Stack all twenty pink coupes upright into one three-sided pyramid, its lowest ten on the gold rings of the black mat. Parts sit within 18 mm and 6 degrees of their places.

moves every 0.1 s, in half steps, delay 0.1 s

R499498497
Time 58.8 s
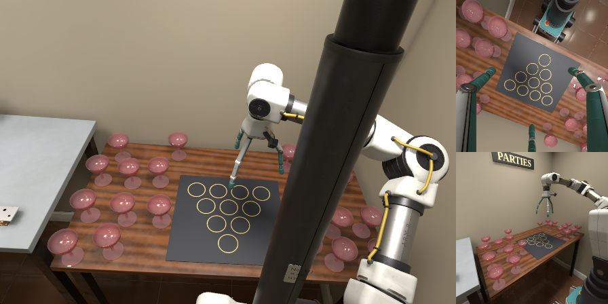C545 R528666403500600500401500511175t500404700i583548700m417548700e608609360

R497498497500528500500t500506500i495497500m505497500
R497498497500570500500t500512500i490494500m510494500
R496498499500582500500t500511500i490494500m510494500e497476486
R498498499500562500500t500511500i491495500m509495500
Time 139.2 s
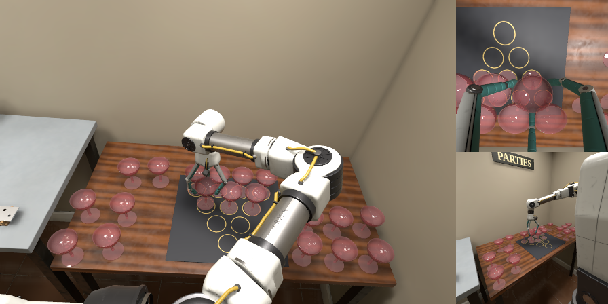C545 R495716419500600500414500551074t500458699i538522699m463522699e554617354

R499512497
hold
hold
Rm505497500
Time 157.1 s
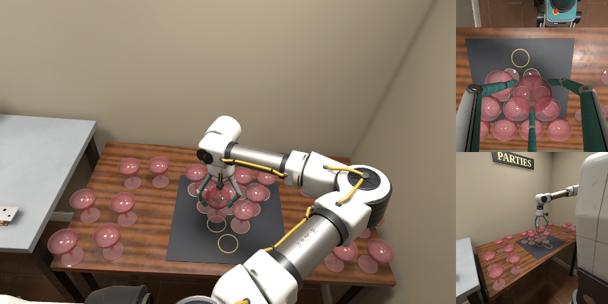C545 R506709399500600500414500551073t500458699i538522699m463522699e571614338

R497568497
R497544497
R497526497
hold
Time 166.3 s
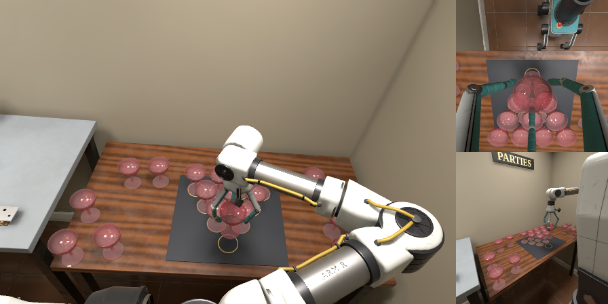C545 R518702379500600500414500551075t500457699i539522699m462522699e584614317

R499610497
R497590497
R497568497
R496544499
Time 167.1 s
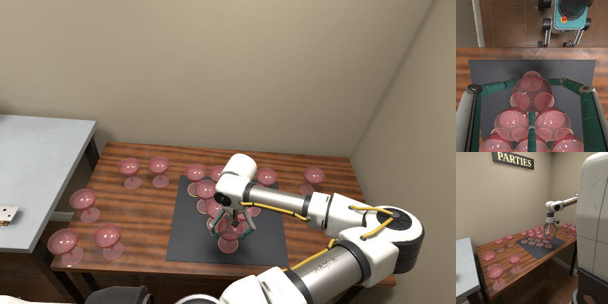C545 R517719379500600500414500551075t500457699i539522699m462522699e583621320

hold
R499498497t500503500i495498500m504498500
R499500497t500501500i498499500m501499500
Rt500499500i501500500m499500500
R497498497t500498500i501500500m499501500
R497492497t500498500i502501500m498501500
R497482497t500497500i502501500m498502500
R499468497t500495500i504502500m496502500
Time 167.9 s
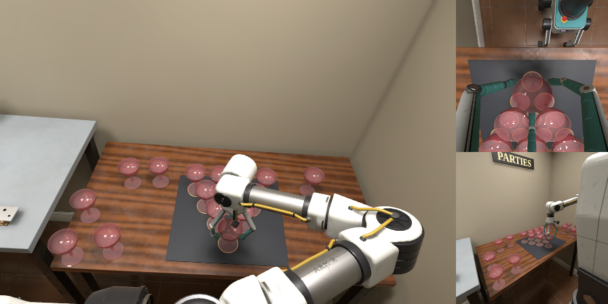C545 R517719379500600500414500551080t500455699i541523699m460523699e583621320

R501450498m497502500
R508420501e509472480
R522398504
R556402510
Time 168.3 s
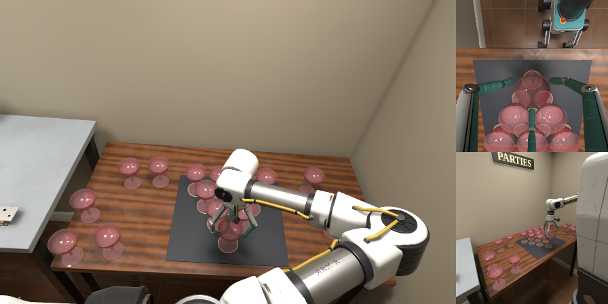C545 R518710379500600500414500551088t500450699i544525699m456525699e584617317

R593426514
R623458519
R637480522
R641496523
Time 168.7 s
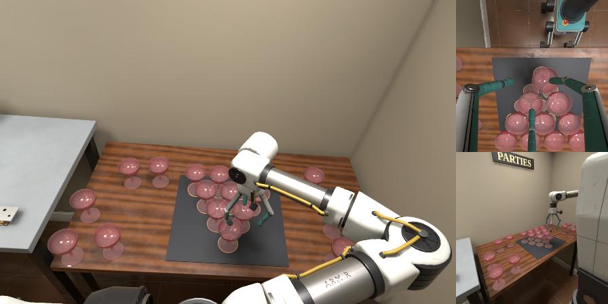C545 R536699382499600500414499551088t500450699i544525699m456525699e588617307

R641504523
R641510523
R641512523e508506473
R641514523
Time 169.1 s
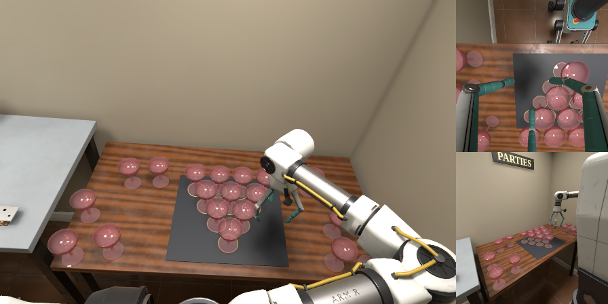C545 R556700386499600500414499551088t500450699i544525699m456525699e590620300

R641516523
R641518521
R641518523
R641518523
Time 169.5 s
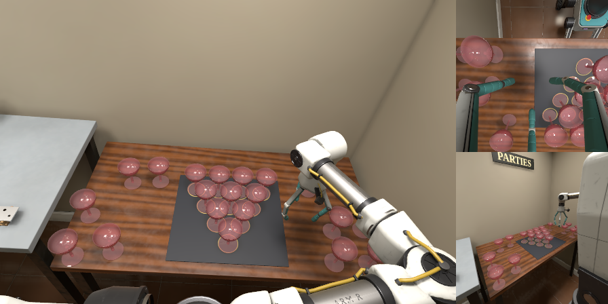C545 R582704391499600500414499551088t500450699i544525699m456525699e590620299

R638518524
R637518522
R629516521
R607512515e487494548
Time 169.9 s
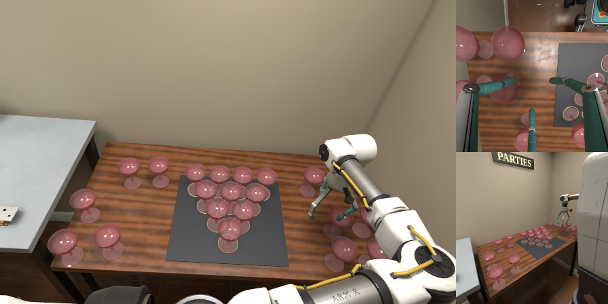C545 R601707395499600500414499551088t500450699i544525699m456525699e589621305

R581508512e486492544
R553502506
R529498502
R513498500
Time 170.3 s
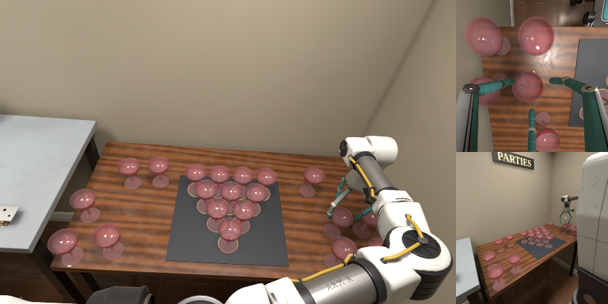C545 R615709397499600500414500551088t500450699i544525699m456525699e587620309

hold
hold
hold
hold
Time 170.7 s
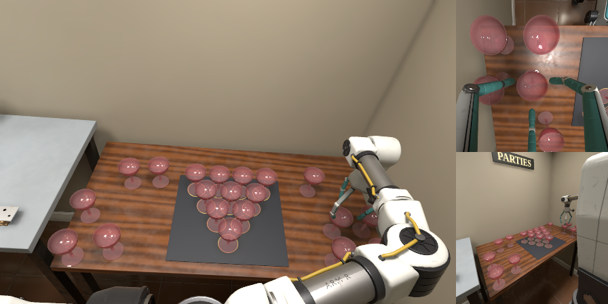C545 R616709397500600500414500551088t500450699i544525699m456525699e587620310

R497496497
hold
hold
R495494496
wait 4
R497518497
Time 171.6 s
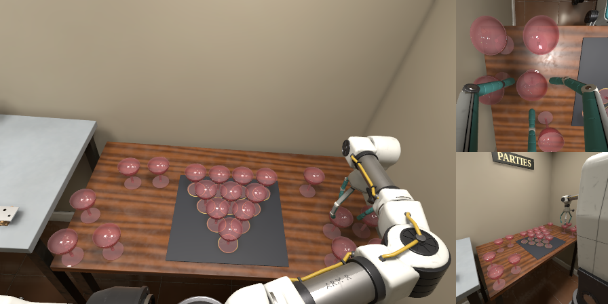C545 R616709397500600500414500551088t500450699i544525699m456525699e587620310

R497538497
R497552497
R497550497
R497538497
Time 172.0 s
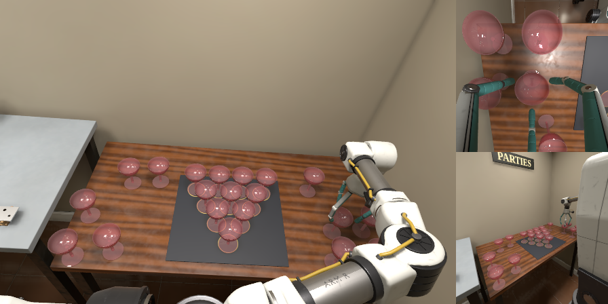C545 R616717397500600500414500551088t500450699i544525699m456525699e587621311

R497526497
R497514497
hold
hold
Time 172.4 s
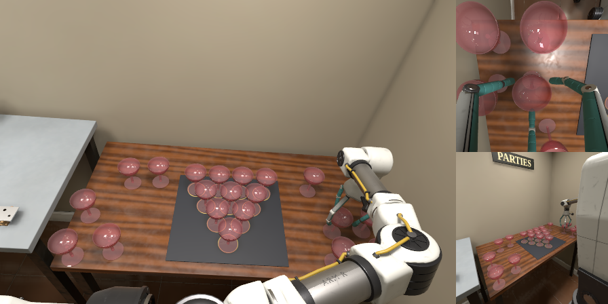C545 R616720397500600500414500551088t500450699i544525699m456525699e587623311

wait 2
Rt500505500i496498500m504498500
hold
Rt500505500i496498500m504498500
Rt500504500i496498500m504497500
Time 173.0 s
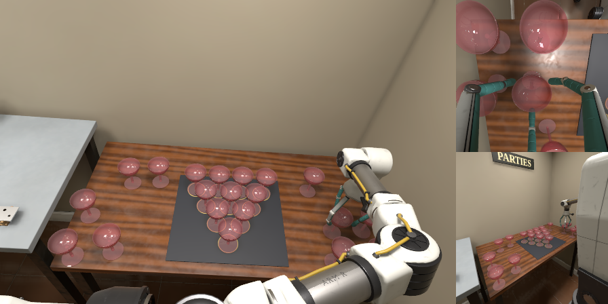C545 R616720397500600500414500551080t500454699i541523699m460523700e587623311

Rt500503500
Rt500503499i495497499m505497499
R494484500t500505499i494496499m506497499
R486464503
R466438513
R438420524t500504500e497476509
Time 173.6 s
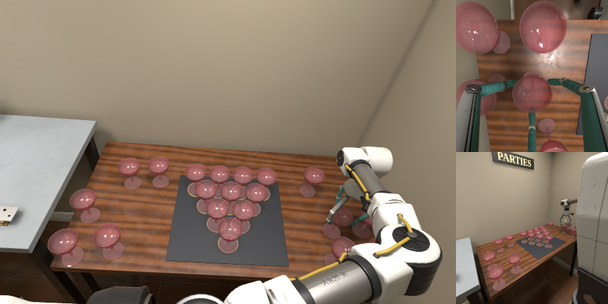C545 R614716398500600500414500551076t500456699i539522699m462522699e587622311

R412410537
R395412545
R385420548
R380428550
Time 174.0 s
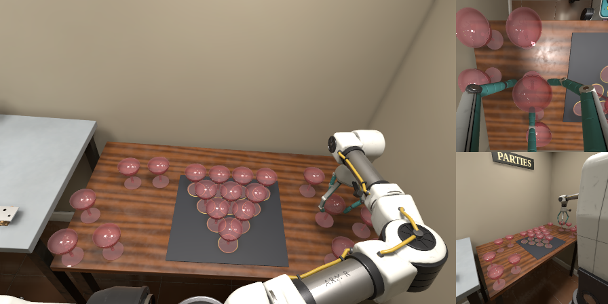C545 R599703405500600500414500551076t500456699i539522699m462522699e586617313

R377436553e474472554
R374440555
R373444556
R372448556
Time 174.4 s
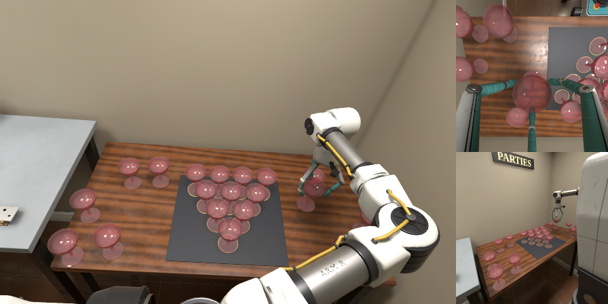C545 R580694414500600500414500551076t500456699i539522699m462522699e582613321

R372454556e457474567
R369460557
R372464556
R373468556
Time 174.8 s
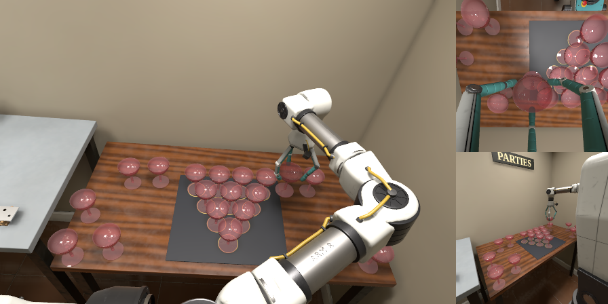C545 R562688422500600500414500551076t500456699i539522699m462522699e574609332

R387476549
R407486539e453488553
R435492528
R459494515
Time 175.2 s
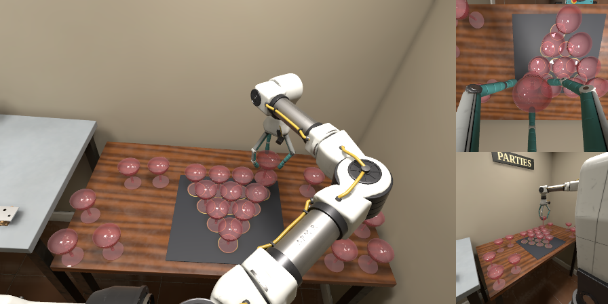C545 R543685431500600500414500551076t500457699i539522699m462522699e567606341

hold
R489496500
hold
hold
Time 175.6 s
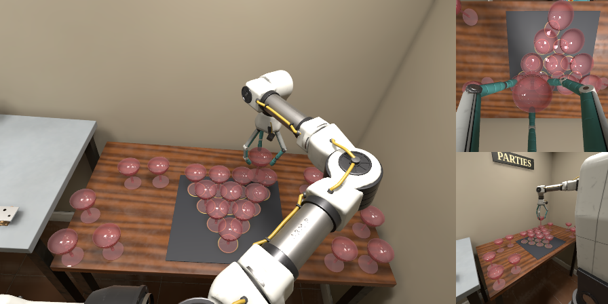C545 R541685432500600500414500551076t500457699i539522699m462522699e565606342

hold
hold
R499510497
R499524497
R499534497
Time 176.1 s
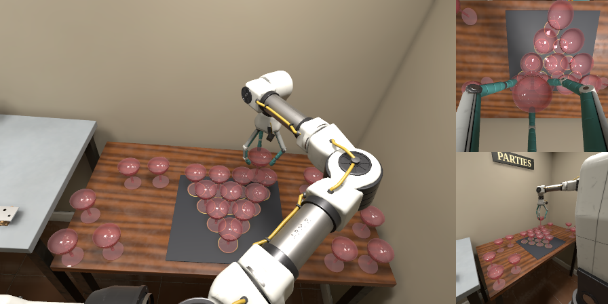C545 R541687432500600500414500551076t500457699i539522699m462522699e565607342

R499532497
R497524497
R497514497
hold
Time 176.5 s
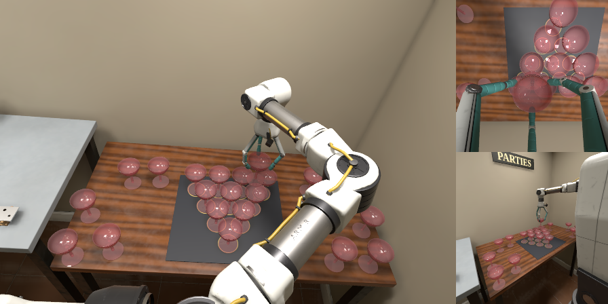C545 R541691432500600500414500551076t500457699i539522699m462522699e566609343

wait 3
R499498497t500503500i496498500m504497500
Rt500501500i499499500m501499500
Rt500499500i501500500m499500500
Ri501501500m499501500
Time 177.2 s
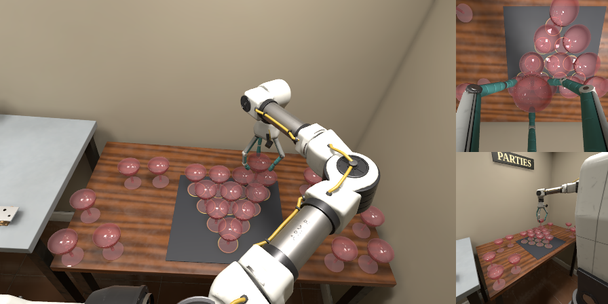C545 R541692432500600500414500551078t500455699i540523699m460523699e566609343

R497492497t500498500i502501500m498501500
R497482497t500497500i502501500m498501500
R497466497t500495500i504502500m496502500
R499448496
R508418490i501501500e501470492
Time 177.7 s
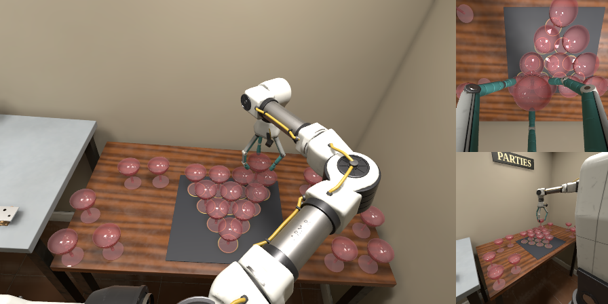C545 R541688431500600500414500551087t500450699i544525699m457525699e566608342

R519394477e511460476
R545398452
R569422427
R590464409
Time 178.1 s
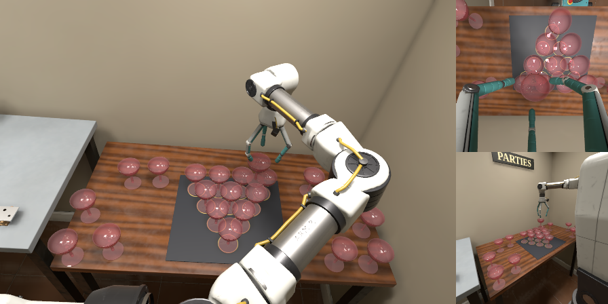C545 R545674427500600500414500551088t500450699i544525699m456525699e570603336

R599498402
R600526400
R599542402
R597552403e553540400
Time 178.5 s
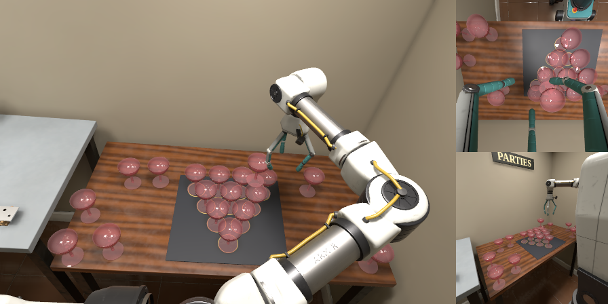C545 R561674413500600501414500551088t500450699i544525699m456525699e582608320

R595558402
R594562404
R591566405
R591570405
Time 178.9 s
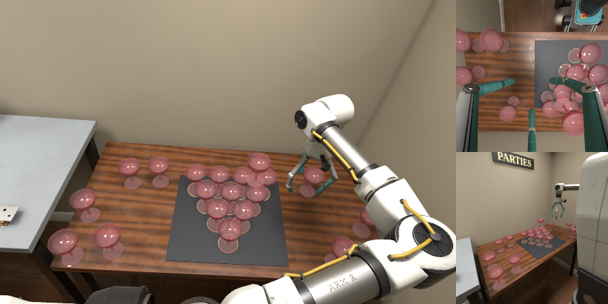C545 R579685396500600500414500551088t500450699i544525699m456525699e589615303

R591570407
R591570407
R590570409
R588568408
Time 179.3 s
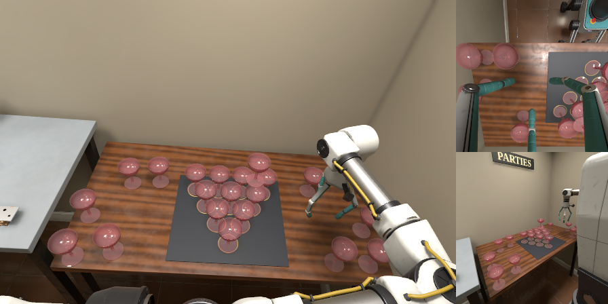C545 R593696383500600500414500551088t500450699i544525699m456525699e592622288

R586564414
R574552425
R557538442
R536524460
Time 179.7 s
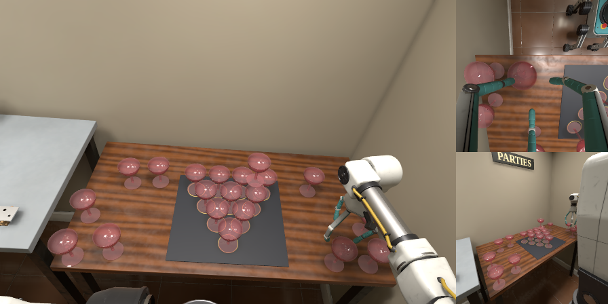C545 R606706370500600500414500551088t500450699i544525699m456525699e593626277

R519512477
R509504488
hold
hold
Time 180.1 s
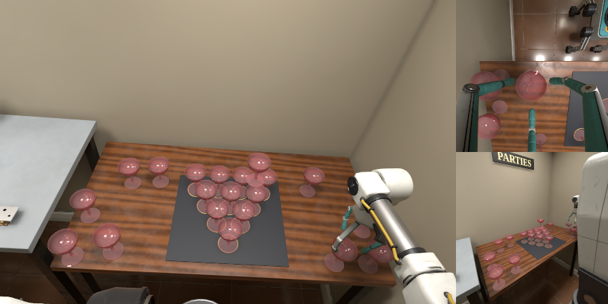C545 R610709366500600500414500551088t500450699i544525699m456525699e593627275

hold
hold
R497518497
R497538497
R499552497
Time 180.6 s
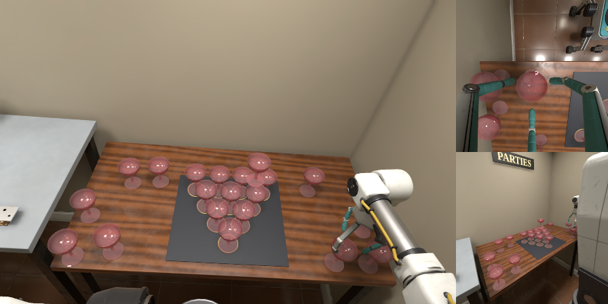C545 R610711366500600500414500551088t500450699i544525699m456525699e593627276

R498550499
R498540499
R497526497
R497514497
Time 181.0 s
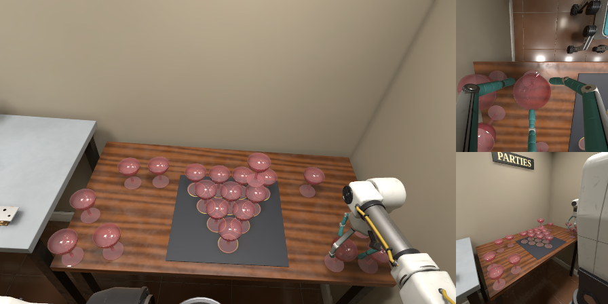C545 R610719366500600500414500551088t500450699i544525699m456525699e593627277

hold
hold
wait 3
Rt500505500i496497500m504498500
hold
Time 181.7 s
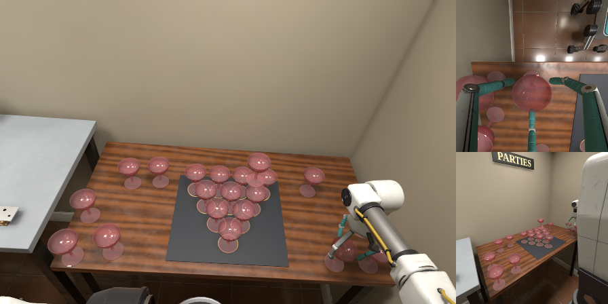C545 R610720366500600500414500551087t500450699i543525699m456525699e593627277

Rt500505500i496497500m504498500
Rt500504500i496498500m504497500
Ri496498500m504498500
Rt500504499i495497499m505497499
R496484499t500505499i494496499m506497499
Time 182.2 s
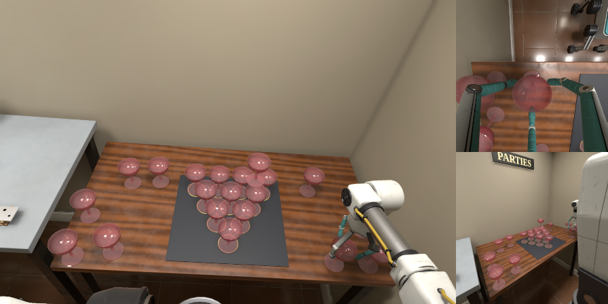C545 R610720366500600500414500551075t500457699i538522699m462522699e593627277

R490464503
R479434512t500504500
R462408523
R445390535
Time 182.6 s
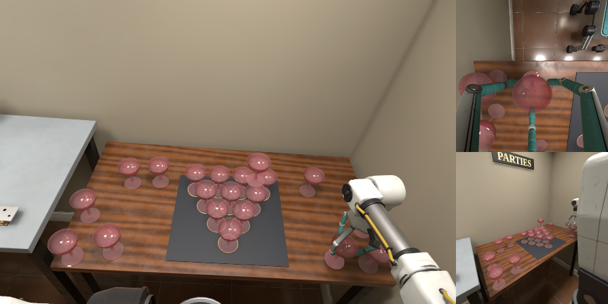C545 R607710369500600500414500551075t500457699i538522699m462522699e593626277

R433384544
R424386551
R419392554
R413398558
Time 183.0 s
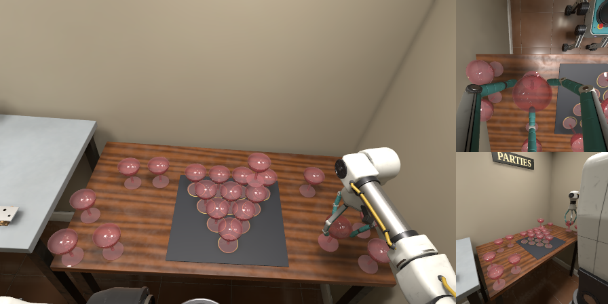C545 R597695376500600500414500551075t500457699i538522699m462522699e593623283

R410402561
R405408564
R402412565
R400418566e477444581
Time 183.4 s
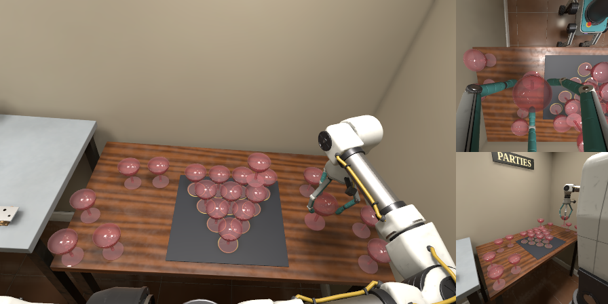C545 R580678388500600500414500551075t500457699i538522699m462522699e591619295

R396424569e474438584
R396428571e468438588
R393434572e463442586
R391442573e457448591
